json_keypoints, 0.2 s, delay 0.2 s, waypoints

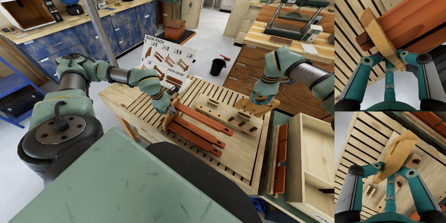R 674 -127 164, 18 -26 -95, -98 -5 -18, 7, tips 0 -21 145, 4 5 146, -5 5 146. L 389 245 114, 26 -21 -94, -4 -98 21, 7, tips 0 22 146, 6 -4 145, -3 -4 145. Base. Camera 88 42 611, 48 34 -81, 57 -82 0
{"right": {"points": [651.8, -96.0, 277.8, 687.2, -126.1, 166.4, 660.8, -127.5, 161.6], "thumb": [0.0, -20.7, 145.0], "index": [4.1, 4.9, 146.3], "middle": [-5.3, 5.0, 145.7]}, "left": {"points": [357.3, 269.4, 226.7, 388.2, 231.2, 116.4, 389.2, 257.8, 110.8], "thumb": [0.0, 22.1, 146.2], "index": [5.9, -4.3, 144.7], "middle": [-3.4, -4.3, 144.7]}, "base": [0.0, 0.0, 0.000]}

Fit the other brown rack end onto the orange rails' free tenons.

{"right": {"points": [652.9, -96.9, 314.0, 700.4, -125.5, 204.2, 648.1, -128.2, 195.2], "thumb": [0.0, 8.3, 128.1], "index": [-29.7, -17.0, 109.9], "middle": [27.4, -15.9, 111.6]}, "left": {"points": [355.3, 270.7, 222.4, 384.6, 220.5, 114.4, 386.6, 270.3, 103.8], "thumb": [0.0, -8.7, 127.6], "index": [-26.0, 15.0, 113.5], "middle": [27.8, 16.3, 112.2]}, "base": [-0.1, 0.2, 0.000]}
